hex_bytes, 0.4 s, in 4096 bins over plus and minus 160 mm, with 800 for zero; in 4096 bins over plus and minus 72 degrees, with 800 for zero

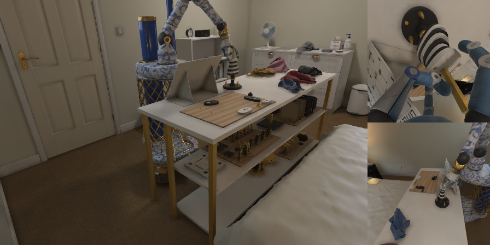R 335 275 1772, 22 94 -25, 63 -34 -70, 87, tips 0 27 98, 55 32 147, -55 32 147. Base. Camera 1249, -2 40 92, 100 5 0

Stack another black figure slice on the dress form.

79D8984AD80080080063580080E819800800800800800800800800800
